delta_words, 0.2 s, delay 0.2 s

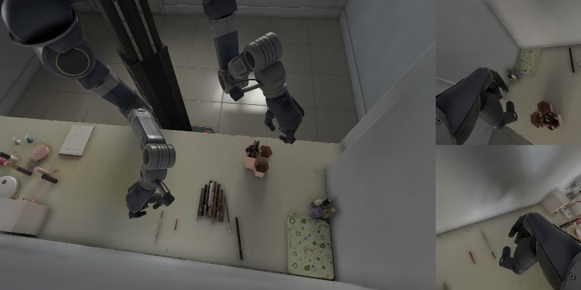R -252 714 135, 9 99 -14, -87 1 -49, 11, tips 17 28 106, 17 66 107, 6 44 74, -10 40 66, -21 39 60. L 140 567 318, 0 100 0, -61 0 79, 10, tips 17 -29 107, 18 -65 108, 6 -43 74, -10 -40 66, -22 -39 60. Camera 841, -5 89 45, 100 5 0

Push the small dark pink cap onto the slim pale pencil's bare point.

R down 19 near 5 tipnear 2 cw 11 open 1t500500500i500500500m500500500r500500500l500500500 L right 0 tipaway 0 open 1t500500500i500500500m500500500r500500500l500500500
